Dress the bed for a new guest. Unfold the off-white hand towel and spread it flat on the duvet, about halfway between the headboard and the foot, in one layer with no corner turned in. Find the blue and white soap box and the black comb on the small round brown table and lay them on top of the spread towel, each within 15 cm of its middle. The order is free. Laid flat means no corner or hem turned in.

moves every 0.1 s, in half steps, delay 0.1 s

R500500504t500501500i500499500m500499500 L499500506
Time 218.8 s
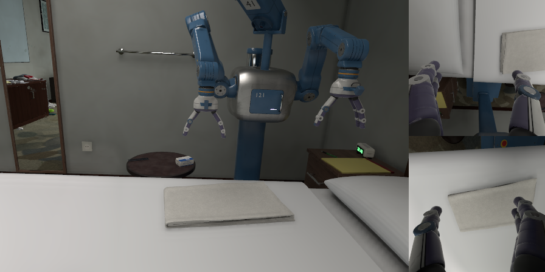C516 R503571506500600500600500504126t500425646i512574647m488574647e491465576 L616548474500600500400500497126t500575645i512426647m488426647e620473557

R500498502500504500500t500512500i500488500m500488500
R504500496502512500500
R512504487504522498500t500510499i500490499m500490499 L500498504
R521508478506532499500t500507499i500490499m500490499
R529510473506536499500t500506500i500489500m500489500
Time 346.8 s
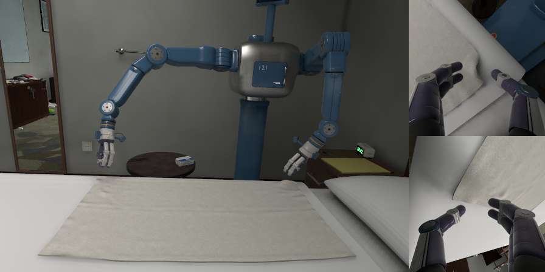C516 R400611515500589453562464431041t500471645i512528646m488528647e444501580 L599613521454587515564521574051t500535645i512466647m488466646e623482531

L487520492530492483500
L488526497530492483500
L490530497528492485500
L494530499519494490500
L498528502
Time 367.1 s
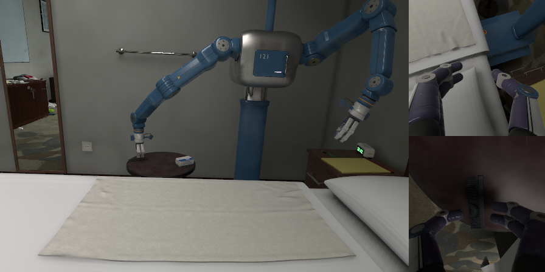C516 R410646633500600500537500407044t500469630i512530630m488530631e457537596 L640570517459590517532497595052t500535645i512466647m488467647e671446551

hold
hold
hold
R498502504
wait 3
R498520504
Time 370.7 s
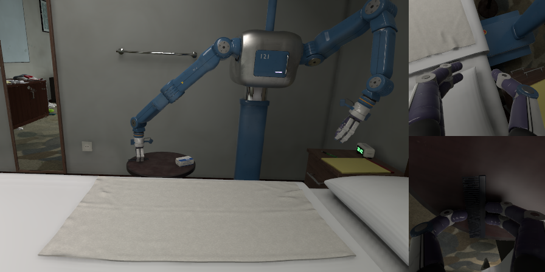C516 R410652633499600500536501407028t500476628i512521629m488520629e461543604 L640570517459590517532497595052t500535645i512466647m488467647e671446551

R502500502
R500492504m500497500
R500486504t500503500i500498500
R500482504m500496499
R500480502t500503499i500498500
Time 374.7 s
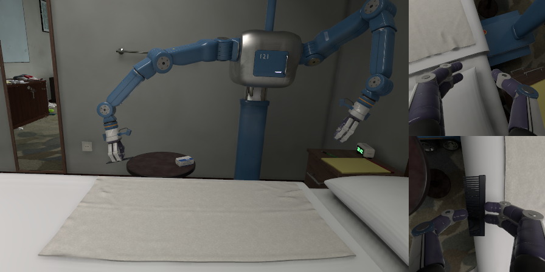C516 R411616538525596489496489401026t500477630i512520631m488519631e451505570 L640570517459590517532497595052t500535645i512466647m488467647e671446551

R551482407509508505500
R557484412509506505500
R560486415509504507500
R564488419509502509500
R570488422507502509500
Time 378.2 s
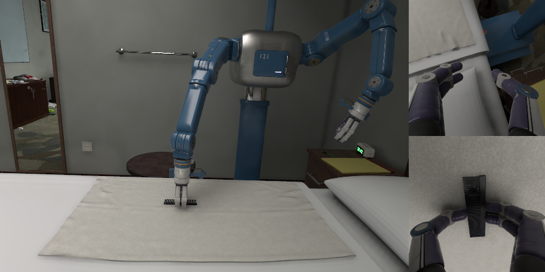C516 R484629473499600500503500400030t500475629i512522631m488521630e501511531 L640570517459590517532497595052t500535645i512466647m488467647e671446551

Rt500494500i500508500m500512500
Rt500498501i500505500m500506500
Rt500501500m500501500
Rt500499502i500498500m500497500
Rt500501501i500496499m500496499
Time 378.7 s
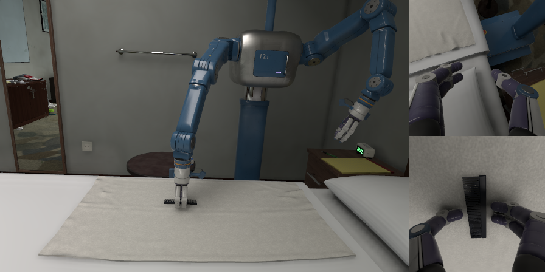C516 R485629473499600501503501400045t500469630i512530631m488531631e501512531 L640570517459590517532497595052t500535645i512466647m488467647e671446551

R502492518t500505498i500492499m500492499
Ri500494499m500494499
hold
Rt500501500i500498500m500498500
R502492518t500496501i500507501m500506501
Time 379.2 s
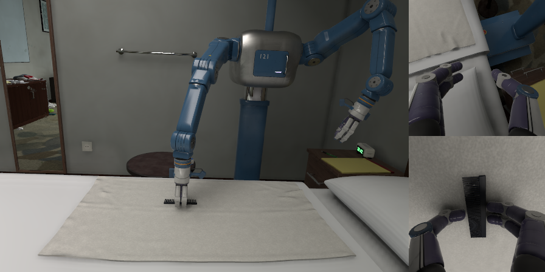C516 R485629473499600501503501400033t500473628i512523630m488524630e501511531 L640570517459590517532497595052t500535645i512466647m488467647e671446551

hold
hold
hold
R500494518
hold
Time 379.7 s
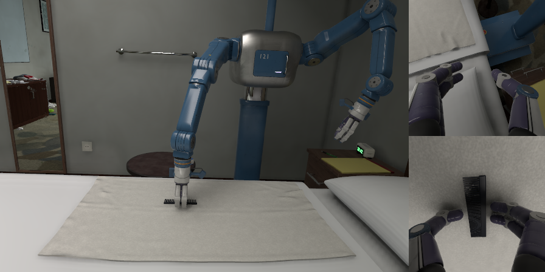C516 R485629473499600501503501400044t500469629i512530631m488530630e501511530 L640570517459590517532497595052t500535645i512466647m488467647e671446551

hold
hold
R504492519
R504490519
R502490516
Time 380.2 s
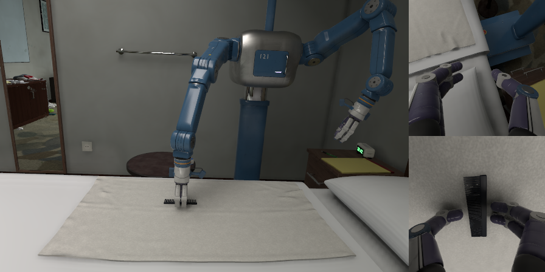C516 R485628473500600501503501400044t500469629i512530631m488530630e501510530 L640570517459590517532497595052t500535645i512466647m488467647e671446551

hold
hold
hold
R502482514
R501464510
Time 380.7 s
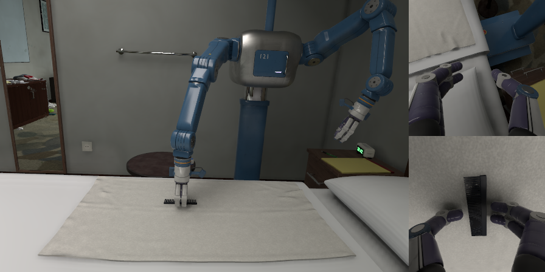C516 R485628473500600501503501400044t500469629i512530631m488530630e501509530 L640570517459590517532497595052t500535645i512466647m488467647e671446551

R499446510
R500438520
R499438528
R497444528
R496462518
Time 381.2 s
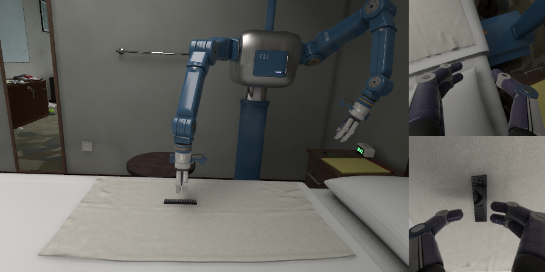C516 R485615475500600500503500400044t500469629i512530631m488530630e499494528 L640570517459590517532497595052t500535645i512466647m488467647e671446551

hold
hold
hold
hold
hold
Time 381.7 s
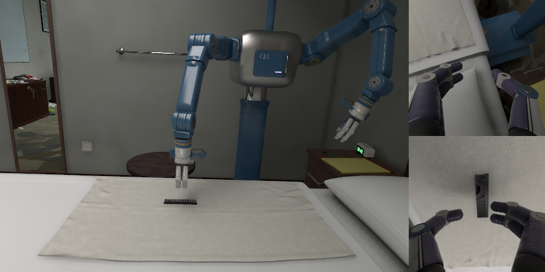C516 R485612476500600501503501400044t500469629i512530631m488530630e497488528 L640570517459590517532497595052t500535645i512466647m488467647e671446551

Rt500499502i500502502m500502502
Rt500491510i500511510m500511510
Rt500474517i500527516m500527516
Rt500467514i500533513m500533513
Rt500470506i500527506m500527506
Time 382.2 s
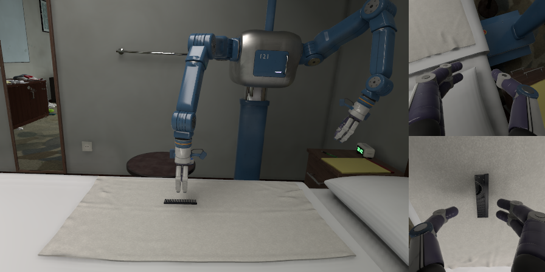C516 R485612476500600501503501400081t500452644i512549644m488549644e497488528 L640570517459590517532497595052t500535645i512466647m488467647e671446551

Rt500482500
Rt500490499i500510500m500510500
Rt500495499
hold
hold
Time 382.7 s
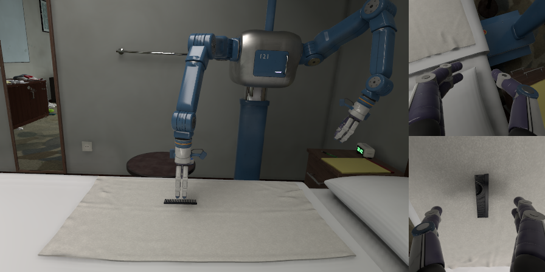C516 R485612476500600501503501400126t500425646i512574647m488574647e497488528 L640570517459590517532497595052t500535645i512466647m488467647e671446551

R491496527500504496500t500501500i500498500m500498500
R486498553501508488500
R484500581503512478500
R488502597504514470500
R499504607504514466500
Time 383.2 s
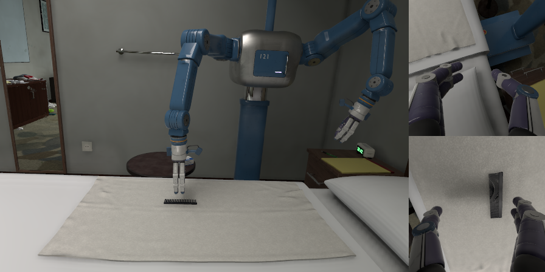C516 R483612488511599502497502400126t500426646i512572647m488572647e491485531 L640570517459590517532497595052t500535645i512466647m488467647e671446551

R513504608504514464500
R525504608504516464500
R534502605502516466500
R544502604500514466500
R549500600500514466500
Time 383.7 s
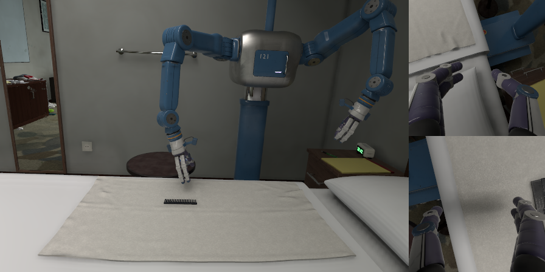C516 R490614513540592500485506401126t500426646i512573647m488572647e473482541 L640570517459590517532497595052t500535645i512466647m488467647e671446551

R554500601500516466500
R555498597500520468500
R555498597497522471500
R551500597497524473500
R541506596498528480500
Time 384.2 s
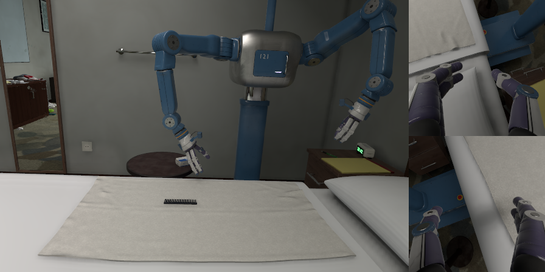C516 R505614537563577490471511405126t500426646i512573647m488573647e461487552 L640570517459590517532497595052t500535645i512466647m488467647e671446551

R531512594502532486500
R515520594505534495500
R501526595506534501500
R487532595509532509500
R477534592512528516500
